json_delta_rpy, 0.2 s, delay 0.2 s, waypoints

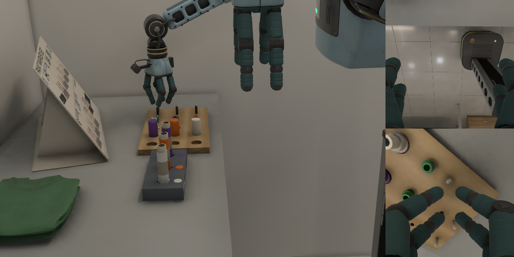R 503 -440 74, 0 0 -100, 64 -77 0, 13, tips 19 -15 131, 19 15 131, -19 15 131, -19 -14 131. L 292 360 377, 0 0 -100, 0 -100 0, 112, tips 19 66 131, 19 -66 131, -19 -66 131, -19 66 131. Base. Camera 362 1048 560, 3 -93 -37, -100 -2 -4

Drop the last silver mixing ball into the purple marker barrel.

{"right": {"position": {"x": -1.4, "y": 1.6, "z": -14.6}, "rotation": {"roll": -0.1, "pitch": -0.2, "yaw": 0.0}, "thumb": {"thumb_x": 0.0, "thumb_y": -0.5, "thumb_z": 0.0}, "index": {"index_x": 0.0, "index_y": -0.2, "index_z": -0.1}, "middle": {"middle_x": 0.0, "middle_y": -0.4, "middle_z": -0.1}, "ring": {"ring_x": 0.0, "ring_y": 0.6, "ring_z": -0.1}}, "left": {"position": {"x": 0.0, "y": 0.4, "z": -0.1}}}
